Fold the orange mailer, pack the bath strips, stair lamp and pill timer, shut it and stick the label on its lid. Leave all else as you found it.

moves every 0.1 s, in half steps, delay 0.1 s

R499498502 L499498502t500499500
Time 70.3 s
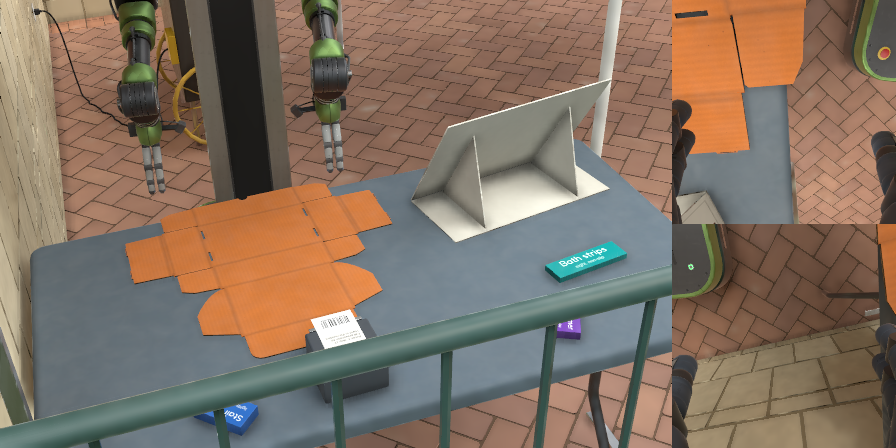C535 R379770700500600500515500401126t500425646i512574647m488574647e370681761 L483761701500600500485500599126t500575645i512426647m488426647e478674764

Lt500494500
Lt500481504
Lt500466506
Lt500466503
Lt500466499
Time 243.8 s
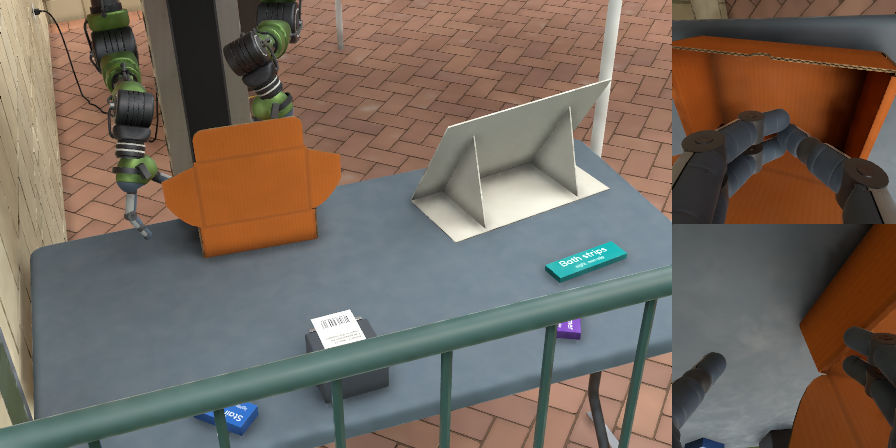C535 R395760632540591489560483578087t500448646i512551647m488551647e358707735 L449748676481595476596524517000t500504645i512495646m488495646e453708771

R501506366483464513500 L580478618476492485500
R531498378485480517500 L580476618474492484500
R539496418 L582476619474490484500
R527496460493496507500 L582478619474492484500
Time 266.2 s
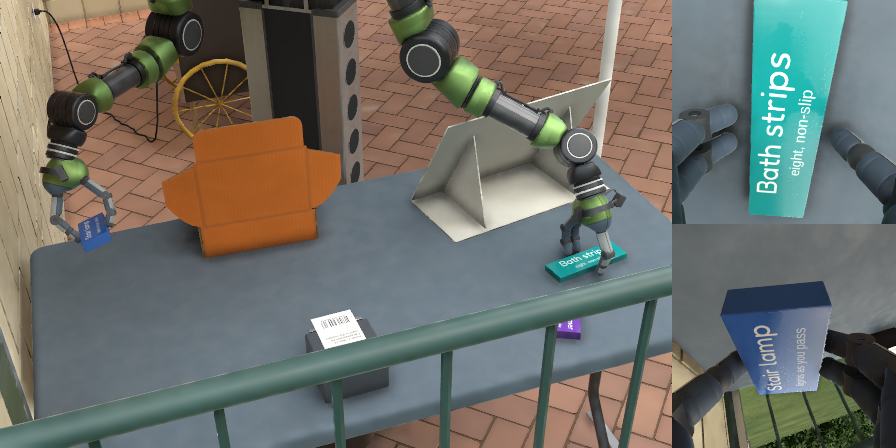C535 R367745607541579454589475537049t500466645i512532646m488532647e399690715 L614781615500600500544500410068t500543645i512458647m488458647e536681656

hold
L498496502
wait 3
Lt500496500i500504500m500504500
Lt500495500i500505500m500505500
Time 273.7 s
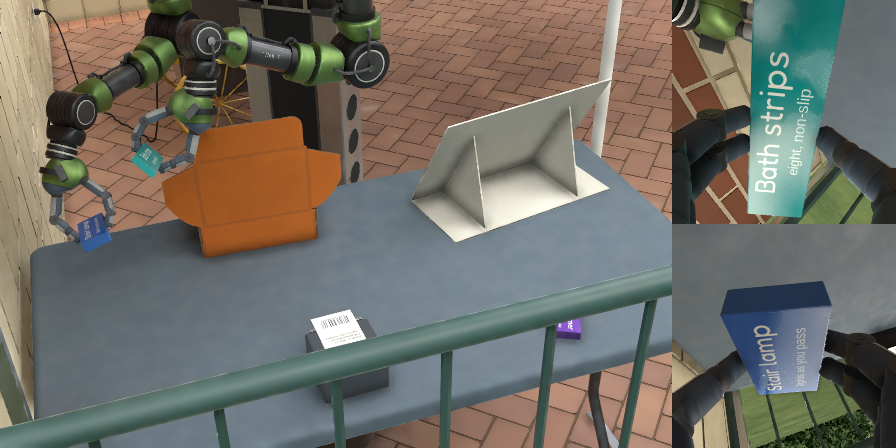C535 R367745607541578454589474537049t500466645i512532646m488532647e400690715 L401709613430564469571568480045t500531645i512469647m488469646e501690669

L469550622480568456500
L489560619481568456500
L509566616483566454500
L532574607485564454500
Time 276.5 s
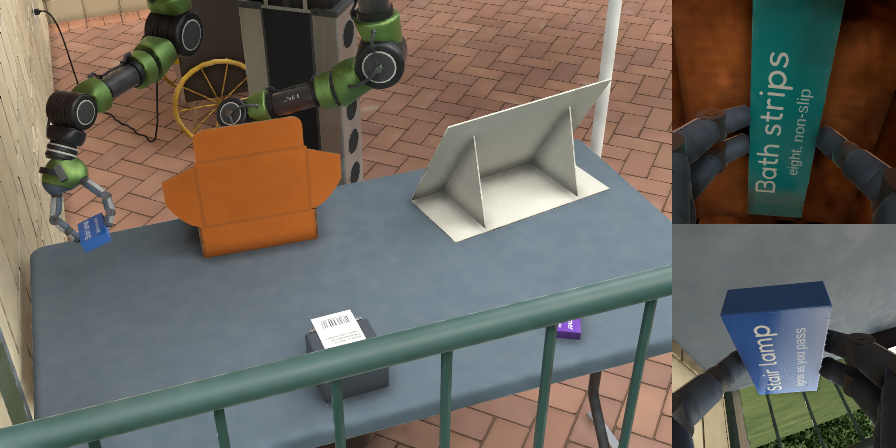C535 R367745607541578454589474537049t500466645i512532646m488532647e399690715 L439780659500600500523500403045t500531645i512469647m488469646e513689667

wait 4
L502500502
hold
hold
L502500502t500495499i500505499m500504499
Lt500499500i500500501m500500501
Rt500511498i500490497m500490497 Lt500501500i500498500m500499500
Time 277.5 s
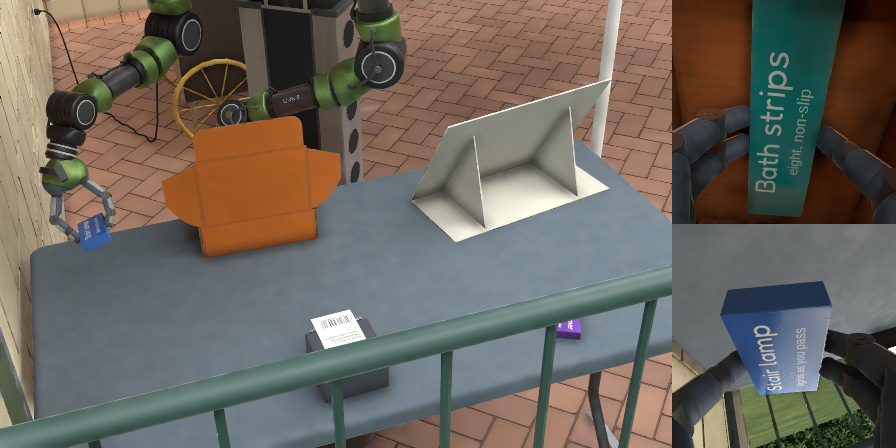C535 R367745607541578454589474537049t500466645i512532646m488532647e399690715 L439780659500600500523500403045t500531645i512469647m488469646e513689667

Ri500490498 Lt500502500i500497500m500497500
Rm500491498 Lt500504500i500496500m500496500
Lt500508500i500493500m500492500
Lm500494500
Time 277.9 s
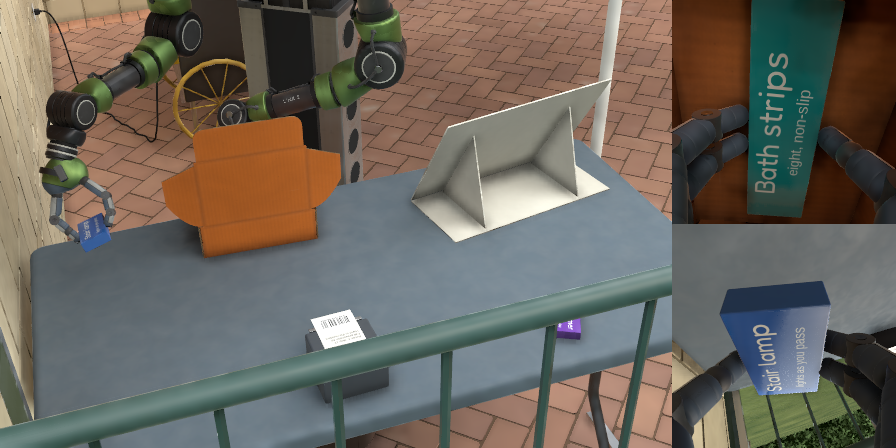C535 R367745607541578454589474537049t500466645i512532646m488532646e399690715 L439781659500600500523500403053t500535645i512465647m488465647e513689667

hold
L500500502
hold
L502484502
L502456502
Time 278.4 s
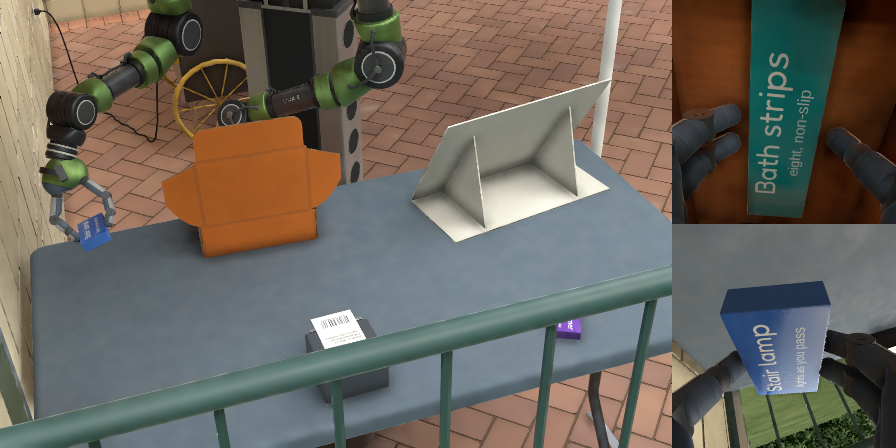C535 R367745607541578454589474537049t500466645i512532646m488532646e399690715 L439781659500600500523500403063t500541645i512461647m488460647e513689667

L502424502
L500402502
L500388502
L500384502
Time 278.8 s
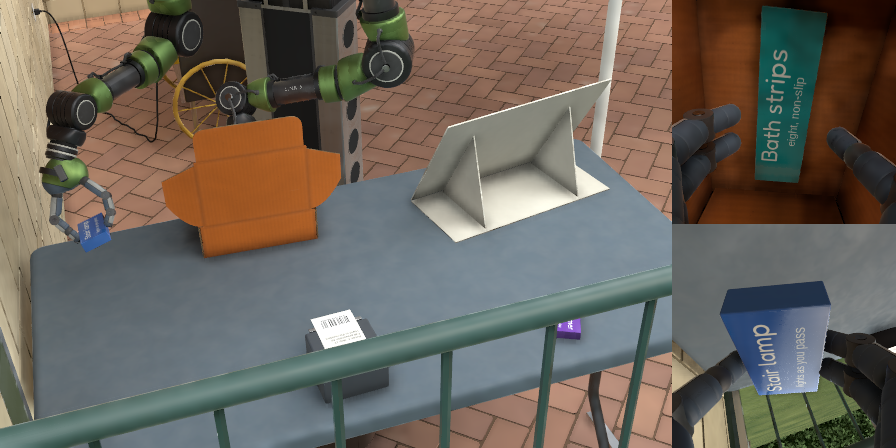C535 R367745607541578454589474537049t500466645i512532646m488532646e399690715 L439768660500600500523500403063t500541645i512461647m488460647e517688666

L481388497500502500500
L446400488498506498500
L412410478498510498500
L395416473497510496500
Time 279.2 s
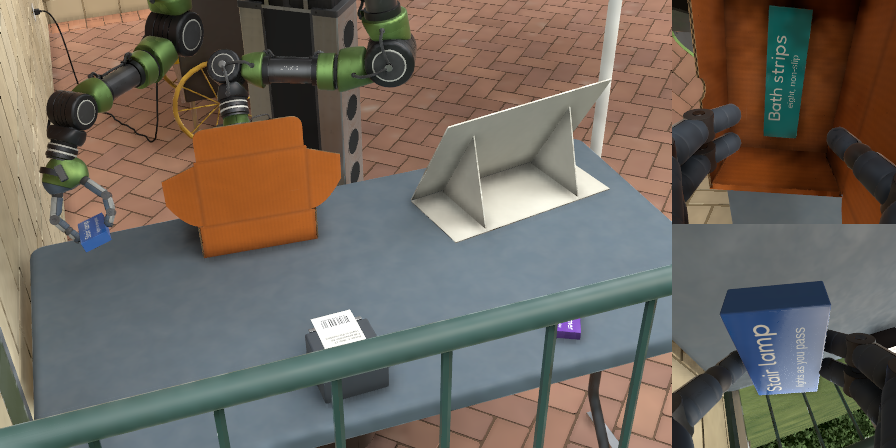C535 R367745607541578454589475537049t500466645i512532646m488532646e399690715 L434750658500600500521500402063t500541645i512461647m488460647e518688666

L392418467498512498500
L393418459496512499500
R507502523506504499500 L400416450496512501500
R517508560516512496500 L406414441496512503500
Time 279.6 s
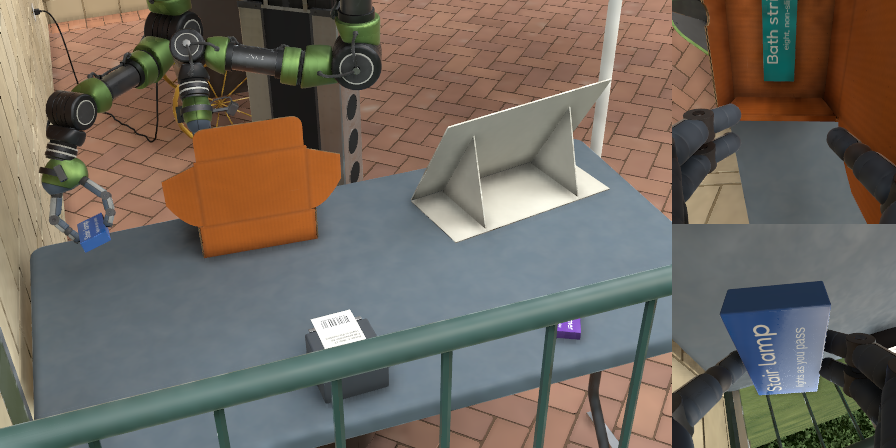C535 R367746607541578454589474537049t500466645i512532646m488532646e399690715 L416736652501600498515498401063t500541645i512460647m488460647e501690668

R530510595526516496500 L421416429497510507500
R542508611530516498500 L435418416497510508500
R555506613533512501500 L459424401497508510500
R564502610531508506500 L486434387498504512500
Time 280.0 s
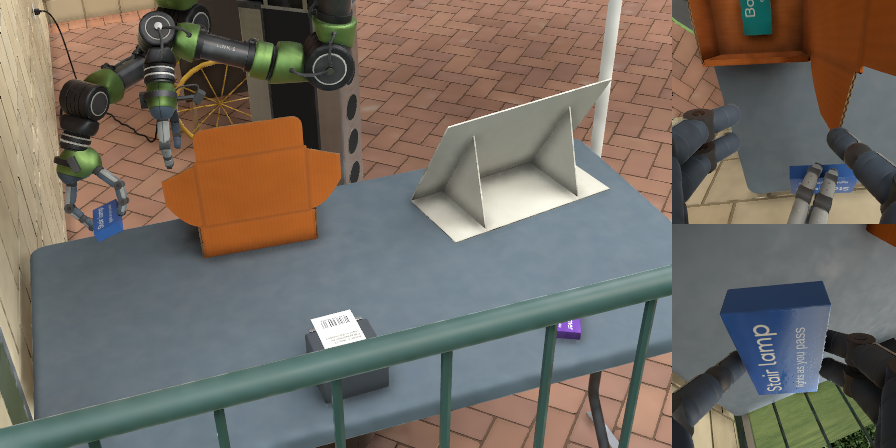C535 R371747622539584462592468525049t500466645i512532646m488532646e403689723 L402722640498600497509498400063t500541645i512460647m488460647e486689667

R576500602530502512500 L517448380498500516500
R587498595527498516500 L547462378499498518500
R598498587521496519500 L570476385501494518500
R606500578513494522500 L587488390501490518500
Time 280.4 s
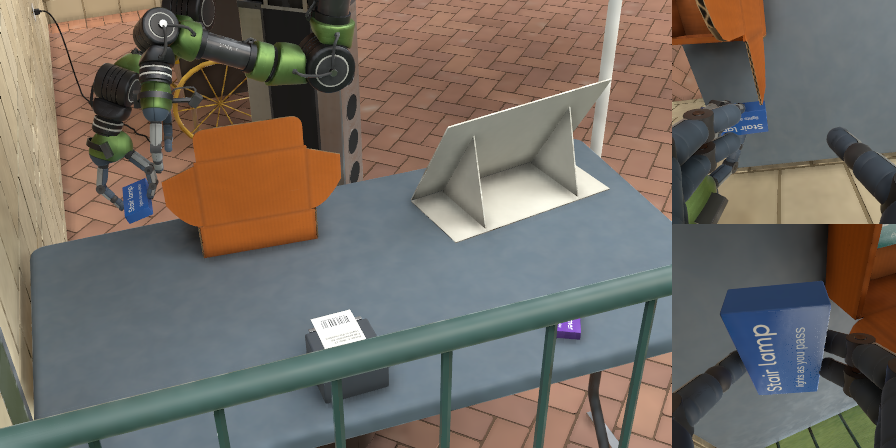C535 R384748639533591476594471518049t500466645i512532646m488532646e405686737 L405714619489599498508498400063t500541645i512460647m488460647e485689664

R609504567503492524500 L597496403501488518500
R609508553495492523500 L598504413500486516500
R608514545487494520500 L600508425500486516500
R606520537480496517500 L601512431502484514500
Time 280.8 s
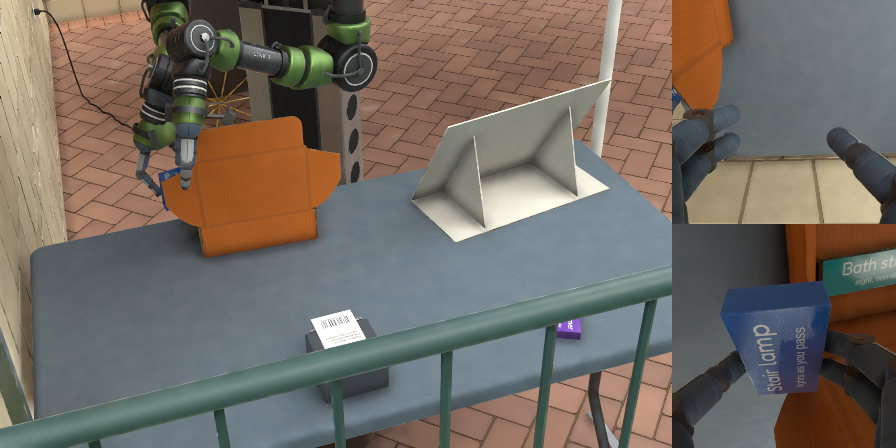C535 R402749650520596479597485521050t500466645i512532646m488532646e391682749 L420713603479598498515501401063t500541645i512460647m488460647e495690666

R606526533476496514500 L606516436502484514500
R610532531471498510500 L610518439502482514500
R610536531469500509500 L617520441502480514500
R584528524474502504500 L623524446502478514500
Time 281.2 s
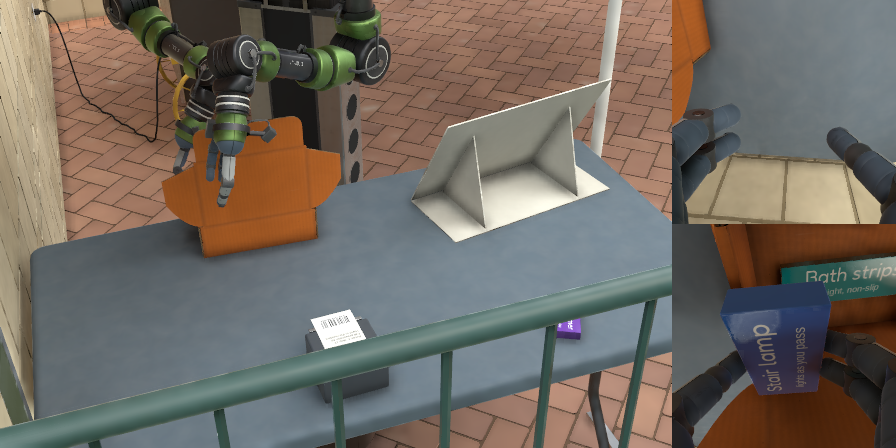C535 R419754655512593465597497524050t500466645i512532646m488532646e372681740 L438716591471596497524505403063t500541645i512460647m488460647e502690671

R551516515 L628526449502476512500
L631528455502474512500
L631530459501474510500
L632532465501472510500
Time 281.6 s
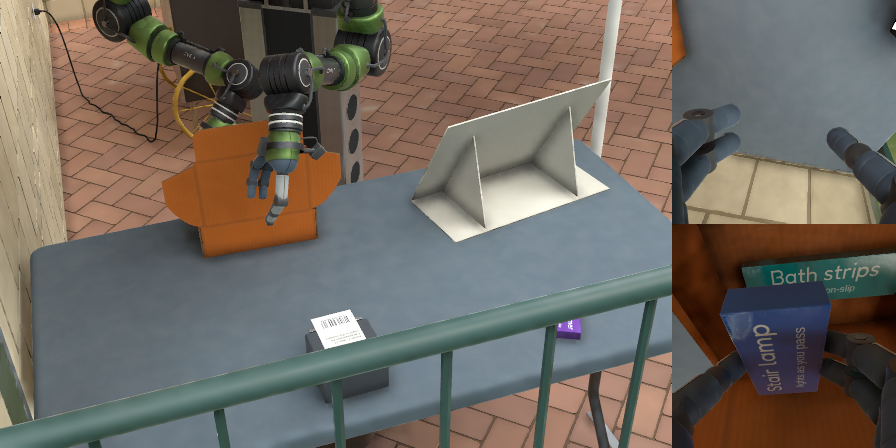C535 R428757657510590457597500523050t500466645i512532646m488532646e368683729 L459721582464593495537509407063t500541645i512460647m488460647e503689678

L633532469501472508500
L633534471501470508500
L634534474501470506500
L635536480501470504500
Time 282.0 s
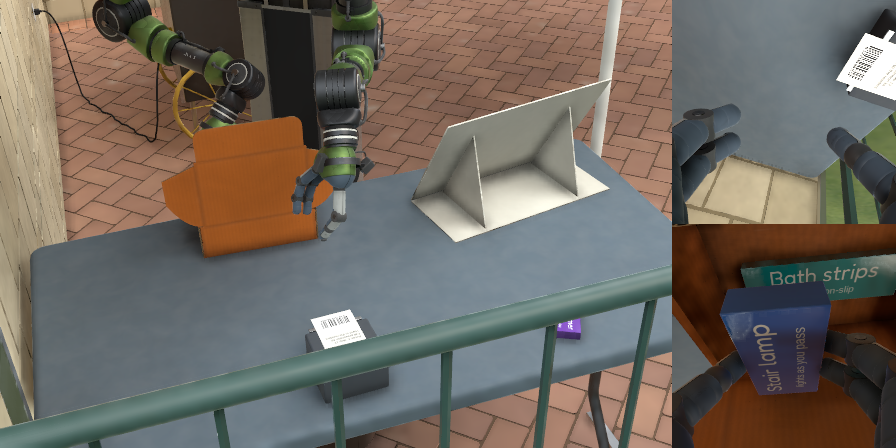C535 R428757658510590457597500523050t500466645i512532646m488532646e369683729 L481726576460591490551513415063t500541645i512460647m488460647e500689682

L635536484501470504500
L635536486500470502500
L636536488500468502500
L636538490500468500500
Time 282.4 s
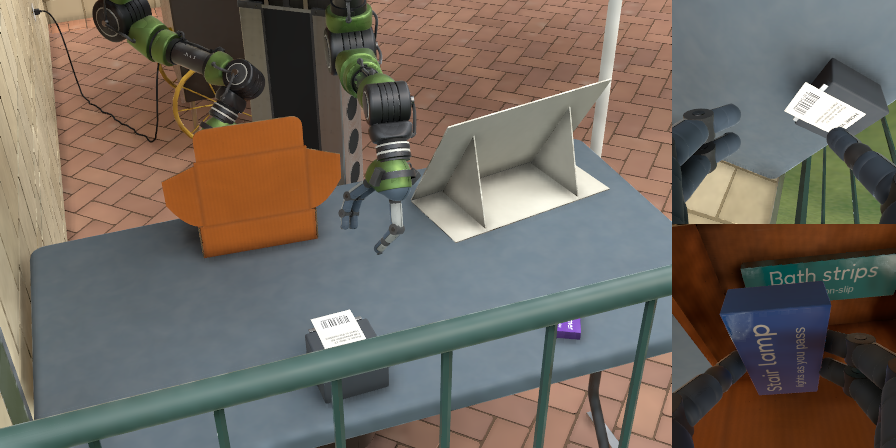C535 R428757658510590457597500523050t500466645i512532646m488532646e369683729 L504732573460590483565515425063t500541645i512460647m488460647e497689680

L635538495500468498500
L635538497497470496500
L633540497497470496500
L633540497497470494500
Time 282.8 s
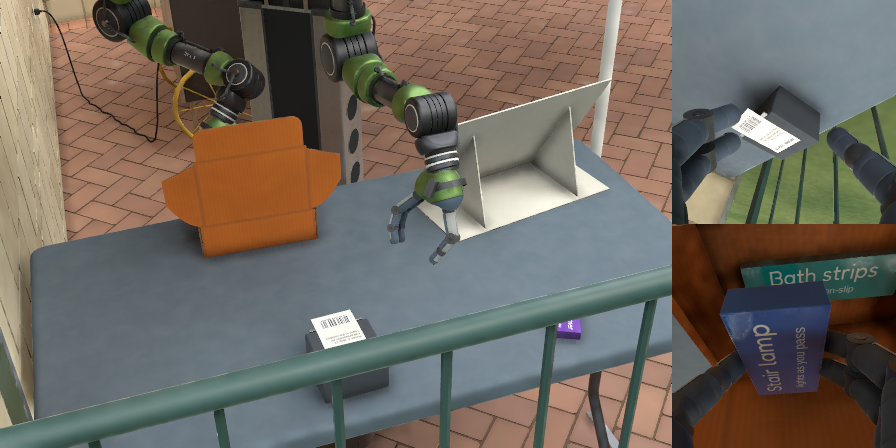C535 R428757657510590457597500523050t500466645i512532646m488532646e369683729 L527739572463590476577515438063t500541645i512460647m488460647e496690675

L633540499497470494500
L633540499497470492500
L634540501497472492500
L634540501497472490500
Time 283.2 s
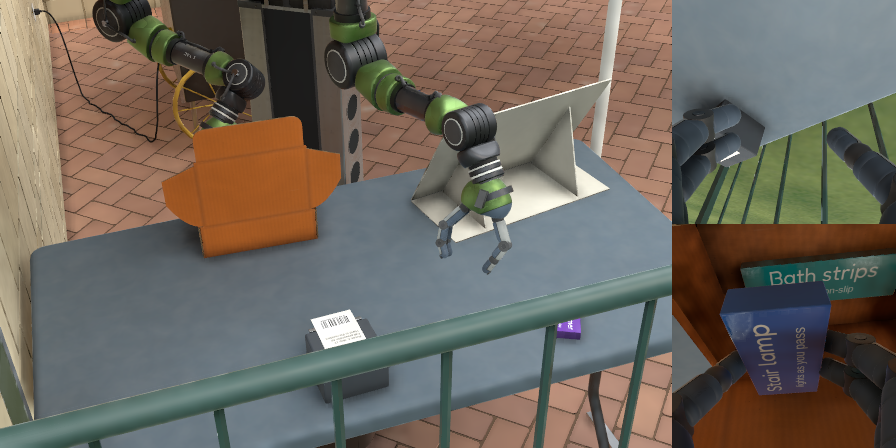C535 R428757657510590457597500523050t500466645i512532646m488532646e369683729 L550746571470590468587512452063t500541645i512460647m488460647e500690668

L633540499495472491500
L631542499495472491500
L631542499495474491500
L631542499494476489500
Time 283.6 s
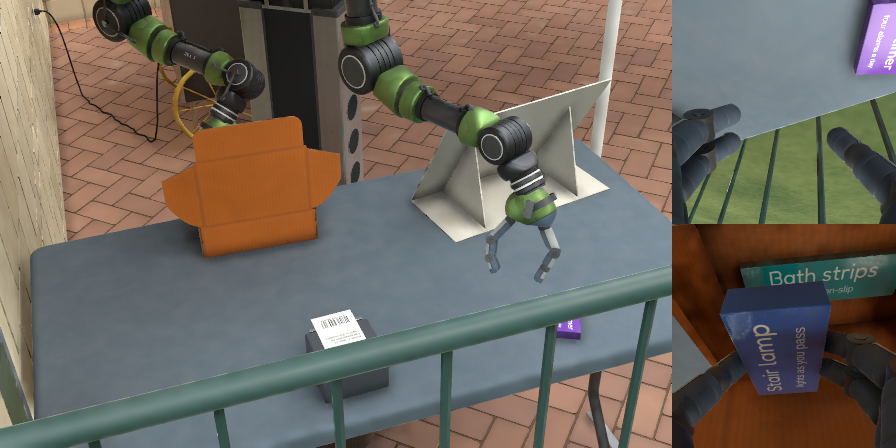C535 R428757657510590457597500523050t500466645i512532646m488532646e369683729 L573753570480590462594507466063t500541645i512460647m488460647e507689660

L629540497494476489500
L597530498497482490500
hold
L518504501
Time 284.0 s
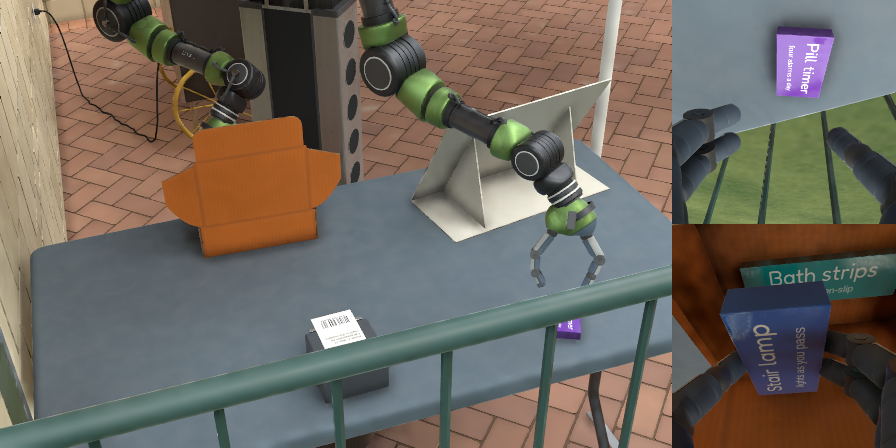C535 R428757657510590457597500523050t500466645i512532646m488532646e369683729 L593760570489590457597501478063t500541645i512460647m488460647e518686652

hold
hold
hold
hold
